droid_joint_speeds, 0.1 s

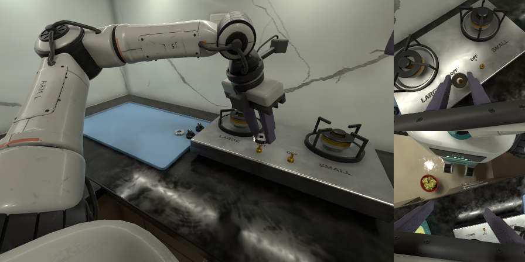R joints 159 -4 -110 52 -20 115 -120, 304 27 353, 0 0 -100, 0 100 0, 128. L joints -31 120 51 112 -79 72 41, 501 297 124, 48 -4 -88, -9 -100 0, 41. Torso joints 217. Base. Head 54 29. Camera 124 73 353, 52 71 -48, 81 -59 0

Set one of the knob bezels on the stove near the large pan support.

[0.00, 0.00, 0.00, 0.00, 0.00, 0.00, 0.00, 0.00, -0.05, -0.04, -0.08, 0.10, -0.12, -0.12, 0.07, 0.99, 0.000, 0.000, 0.000, 0.00, 0.00, 0.00]
